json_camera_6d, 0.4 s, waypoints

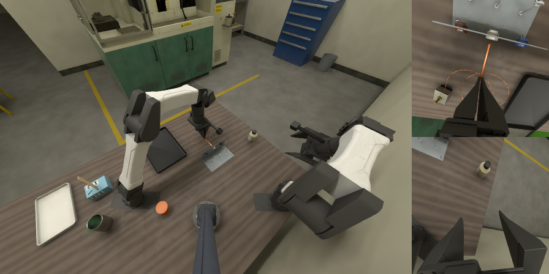R 347 30 576, -14 14 98, 39 -90 19, 75. L -10 -3 734, -1 59 80, -78 49 -38, 4. Camera 638, 0 -61 -80
{"right": {"position": [0.347, 0.030, 0.576], "rotation": [-0.909, -0.411, -0.075, 0.392, -0.901, 0.187], "gripper": 0.075}, "left": {"position": [-0.010, -0.003, 0.734], "rotation": [0.622, 0.635, -0.459, -0.783, 0.493, -0.379], "gripper": 0.004}}

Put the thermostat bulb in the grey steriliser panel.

{"right": {"position": [0.346, 0.030, 0.576], "rotation": [-0.909, -0.410, -0.076, 0.391, -0.901, 0.187], "gripper": 0.075}, "left": {"position": [0.002, 0.009, 0.725], "rotation": [0.629, 0.631, -0.455, -0.777, 0.498, -0.385], "gripper": 0.000}}
